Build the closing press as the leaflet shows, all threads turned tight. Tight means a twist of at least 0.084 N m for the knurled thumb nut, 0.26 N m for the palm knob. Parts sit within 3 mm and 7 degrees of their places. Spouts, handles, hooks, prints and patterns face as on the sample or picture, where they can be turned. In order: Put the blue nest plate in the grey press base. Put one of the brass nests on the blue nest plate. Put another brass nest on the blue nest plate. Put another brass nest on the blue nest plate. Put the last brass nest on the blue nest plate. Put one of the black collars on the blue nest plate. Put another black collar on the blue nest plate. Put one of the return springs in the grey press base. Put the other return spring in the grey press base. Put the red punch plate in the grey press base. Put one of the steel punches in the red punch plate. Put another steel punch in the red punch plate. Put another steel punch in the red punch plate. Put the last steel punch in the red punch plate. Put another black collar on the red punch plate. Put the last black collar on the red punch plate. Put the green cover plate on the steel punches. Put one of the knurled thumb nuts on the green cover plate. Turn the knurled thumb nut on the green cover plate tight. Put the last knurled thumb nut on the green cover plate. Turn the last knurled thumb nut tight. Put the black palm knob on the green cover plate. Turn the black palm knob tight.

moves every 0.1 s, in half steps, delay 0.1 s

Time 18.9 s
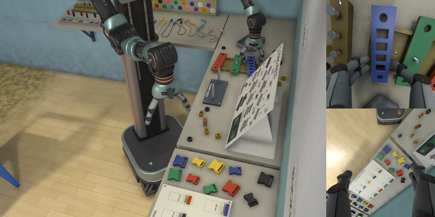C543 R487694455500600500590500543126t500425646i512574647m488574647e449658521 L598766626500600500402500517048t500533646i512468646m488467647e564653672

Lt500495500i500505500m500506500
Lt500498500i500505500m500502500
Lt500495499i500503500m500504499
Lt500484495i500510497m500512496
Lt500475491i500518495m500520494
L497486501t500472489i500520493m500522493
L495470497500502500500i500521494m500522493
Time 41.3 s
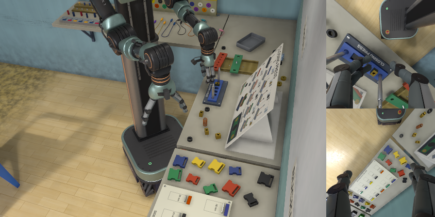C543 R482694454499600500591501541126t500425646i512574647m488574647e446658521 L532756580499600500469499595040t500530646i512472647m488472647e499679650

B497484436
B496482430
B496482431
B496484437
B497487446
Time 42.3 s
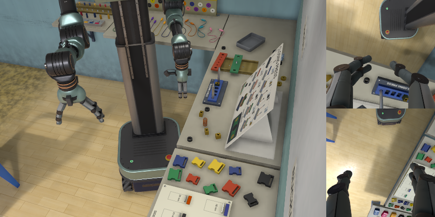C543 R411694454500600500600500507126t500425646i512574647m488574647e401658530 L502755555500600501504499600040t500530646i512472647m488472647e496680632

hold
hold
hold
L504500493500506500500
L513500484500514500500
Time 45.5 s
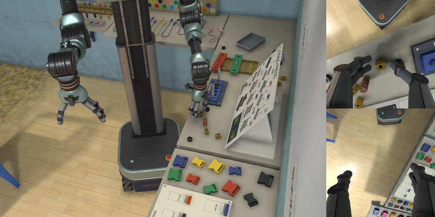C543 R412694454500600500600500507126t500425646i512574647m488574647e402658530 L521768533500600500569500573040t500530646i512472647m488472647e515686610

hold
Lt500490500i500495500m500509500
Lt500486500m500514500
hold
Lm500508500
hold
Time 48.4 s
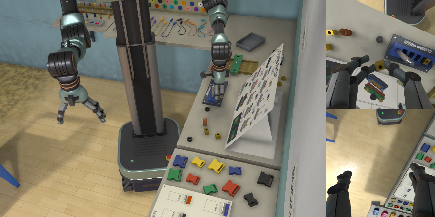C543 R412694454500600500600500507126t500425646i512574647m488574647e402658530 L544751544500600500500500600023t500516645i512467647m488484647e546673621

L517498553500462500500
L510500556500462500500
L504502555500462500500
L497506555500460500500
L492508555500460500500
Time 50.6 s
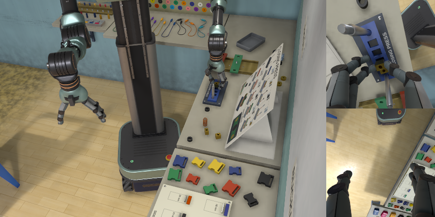C543 R412694454500600500600500507126t500425646i512574647m488574647e402658530 L544760574502600500427501568023t500516645i512467647m488484647e549659641

L499514502498500499500
L497514501
L499512502
L499508502
L499504502
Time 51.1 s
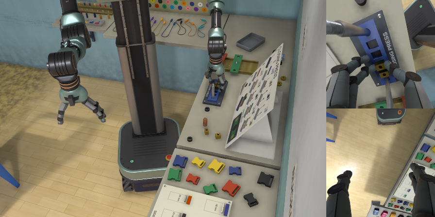C543 R412694454500600500600500507126t500425646i512574647m488574647e402658530 L544764574503600500427502568023t500516645i512467647m488484647e546662641

hold
Lt500500501m500503499
Lm500504498
R499498502
Lt500499500m500502499
L499498502t500500499i500499500m500501500
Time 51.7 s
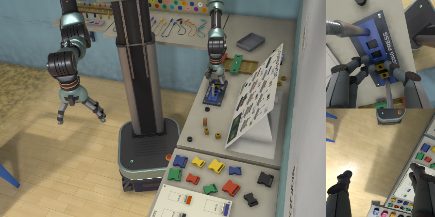C543 R412694454500600500600500507126t500425646i512574647m488574647e402658530 L544764574502600500427502568024t500516646i512467647m488483647e545662641

Lt500502499i500497500m500499500
L499496502t500503499i500496500m500497500
L498486503t500503500i500498500
L500472500500502500500i500501500
L505456487500508500500t500506500i500504500m500495500
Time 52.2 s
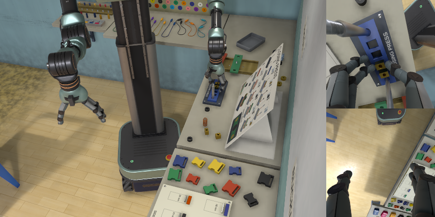C543 R412694454500600500600500507126t500425646i512574647m488574647e402658530 L544763574503600500427502568029t500519645i512464647m488480647e546662641

L514448471502518501500i500506500m500496499
L522458444502528501500i500507500
L527476421501534503500i500508500
L522490411503536504500i500507500
L514494409503536502500
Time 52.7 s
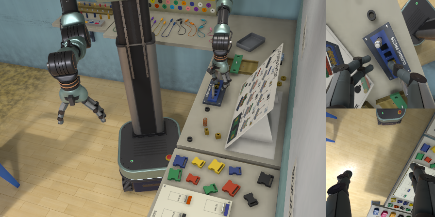C543 R412694454500600500600500507126t500425646i512574647m488574647e402658530 L548754563501600500441501580034t500525645i512471647m488476646e555659633

L503498408502538501500
L496500409502538501500
L486504410502538501500
L478506408502538501500
L469508412503536499500
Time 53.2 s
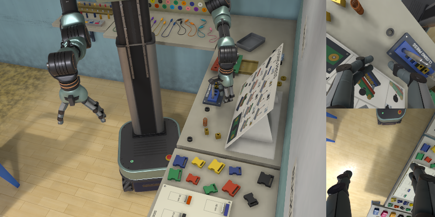C543 R412694454500600500600500507126t500425646i512574647m488574647e402658530 L549754538500600502470498596032t500525645i512476647m488476646e546675614

L459508413503538499500
L451510423503538499500
L445510426500538500500
L440510435501536498500
L437512440503534499500
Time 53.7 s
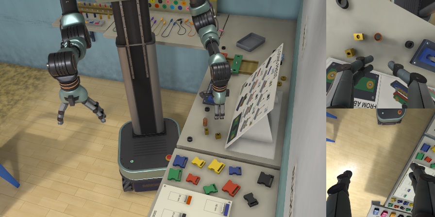C543 R412694454500600500600500507126t500425646i512574647m488574647e402658530 L538757516500600505504495600032t500525645i512476647m488476646e528684591

L440512451503530499500
L451512464500524500500
L467510482500516500500
L480508491500510500500
L492504498
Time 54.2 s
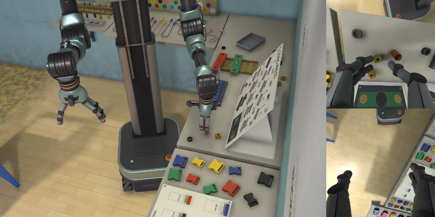C543 R412694454500600500600500507126t500425646i512574647m488574647e402658530 L525761505502600507528493596032t500525645i512476647m488476646e515685578

L497500501500502500500
hold
L499498502
hold
hold
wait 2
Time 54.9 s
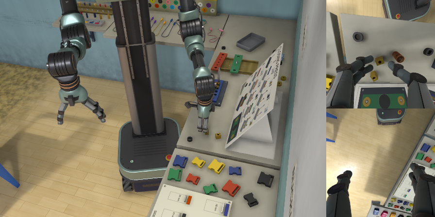C543 R412694454500600500600500507126t500425646i512574647m488574647e402658530 L524762504502600507530493595032t500525645i512476647m488476646e514684577

L499506502t500498500i500502500m500502500
L499514502t500489497i500509498m500508498
L500522500t500497499i500503499m500502499
L500526500t500488496i500510497m500509497
L499522502t500503502i500498501m500499501
L501514503
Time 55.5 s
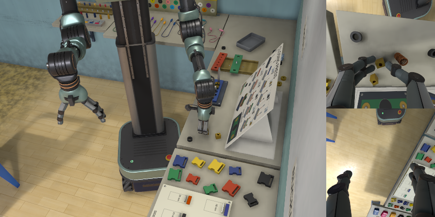C543 R412694454500600500600500507126t500425646i512574647m488574647e402658530 L524766504502600507530493595020t500519644i512482645m488480645e514684576

Lt500507503
Lm500498501
L499498502t500501500
hold
Lt500494500i500489500m500506500
Lt500494500i500488500
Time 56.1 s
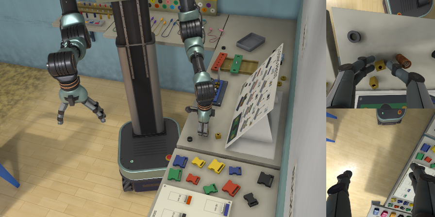C543 R412694454500600500600500507126t500425646i512574647m488574647e402658530 L524768504502600507530493595025t500522646i512480647m488479647e514684575

Li500489500
Lt500496500
Lt500495499m500505499
Lt500493499m500508499
Lt500493498m500510498
Lt500492497m500512497
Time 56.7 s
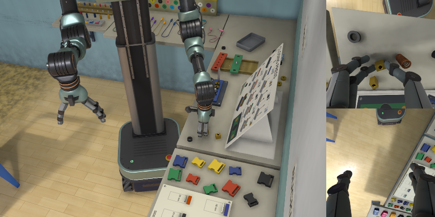C543 R412694454500600500600500507126t500425646i512574647m488574647e402658530 L524768504502600507530493595024t500516646i512468647m488483647e514684575

Lm500514496
Lt500492496m500515494
hold
hold
hold
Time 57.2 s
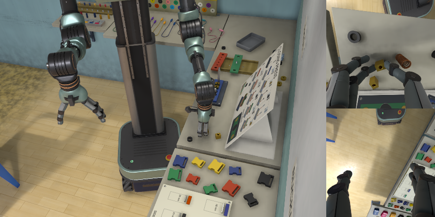C543 R412694454500600500600500507126t500425646i512574647m488574647e402658530 L524768504502600507530493595023t500516646i512468647m488484647e514684575

L499486502500498500500
L502474505500494500500
L515456515498484499500
L529446530500474500500
L544450545500468500500
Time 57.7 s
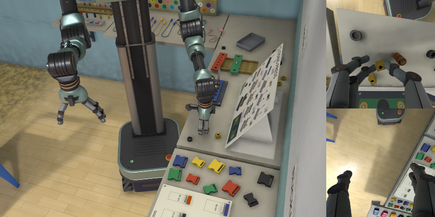C543 R412694454500600500600500507126t500425646i512574647m488574647e402658530 L525764505502600507525493597023t500517645i512468647m488484647e515685578

L553462557500466500500
L555472565500464500500
L555476569500464500500
L552482572500464500500
L548488575500464500500
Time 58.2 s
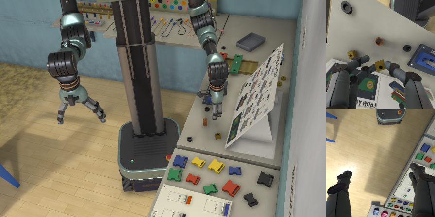C543 R412694454500600500600500507126t500425646i512574647m488574647e402658530 L539754519500600507494493600023t500517645i512467647m488484647e530684594

L545492580500464500500
L539494583500464500500
L529498584500464500500
L521502587500464500500
L508506589500464500500
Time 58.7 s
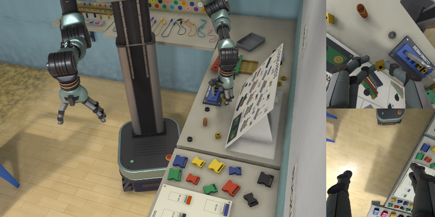C543 R412694454500600500600500507126t500425646i512574647m488574647e402658530 L549753539498600506463494593023t500516645i512467647m488484647e547674613

L496508589499464502500
L480512582501464503500
L469514577502466501500
L463516559500472500500
L464514544500478500500
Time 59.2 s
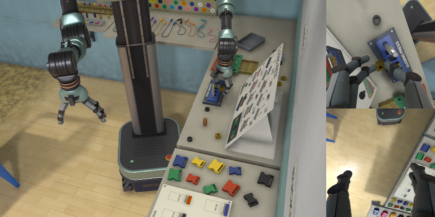C543 R412694454500600500600500507126t500425646i512574647m488574647e402658530 L547756561495600506436493576023t500516645i512467647m488484647e554663630

L472512526500484500500
L483510514500490500500
L492506507
L495502504500498500500
L499498502
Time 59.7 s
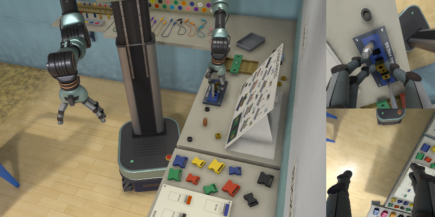C543 R412694454500600500600500507126t500425646i512574647m488574647e402658530 L542759567495600505426493567023t500516645i512467647m488484647e549663635

hold
hold
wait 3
L498504499500502496500
L497508498499504493500
L496510500499504493500
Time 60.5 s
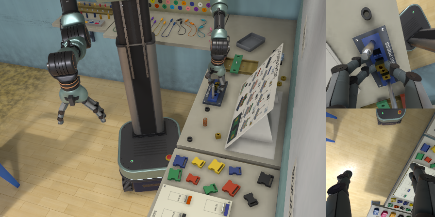C543 R412694454500600500600500507126t500425646i512574647m488574647e402658530 L542760567496600505427494568023t500516645i512467647m488484647e548664635

L497510501
L499512502
L499514502
L499512502
L499510502
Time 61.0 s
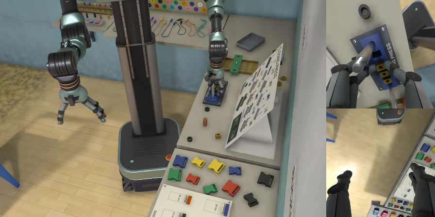C543 R412694454500600500600500507126t500425646i512574647m488574647e402658530 L542764567499600504427496569023t500516645i512467647m488484647e544667635

hold
Lt500499500m500502499
Lt500498500i500498501m500502498
Lt500497500m500503498
hold
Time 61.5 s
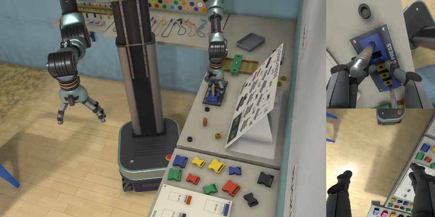C543 R412694454500600500600500507126t500425646i512574647m488574647e402658530 L542764567499600504427497569025t500518646i512468646m488484647e543668635

Lt500499500i500499501m500502500
L499500502t500501499i500499500m500500501
Lt500503499i500498500m500498500
L499500502t500504500i500496500m500497500
L498488503t500504500i500495500m500495500
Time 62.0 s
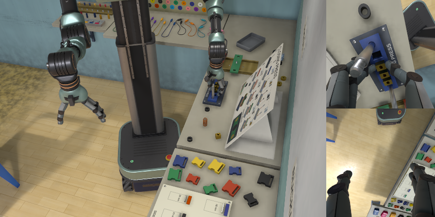C543 R412694454500600500600500507126t500425646i512574647m488574647e402658530 L542764567499600504427496569027t500520646i512467646m488483647e543668635

L501474503t500510500i500491501m500487500
L515454494500494500500t500508500i500494501m500490500
L531440481500490500500i500499500
L547446453497484501500i500504500m500498500
L557464426497480501500i500506500
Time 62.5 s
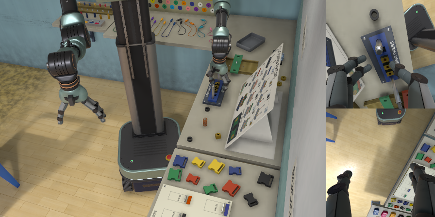C543 R412694454500600500600500507126t500425646i512574647m488574647e402658530 L546755564499600504424496565045t500529646i512461647m488472647e552662634

L549480404498478499500i500507500
L530490393499478497500i500507500
L508498390498478499500i500507500
L492500390498478499500
L479504390499478497500
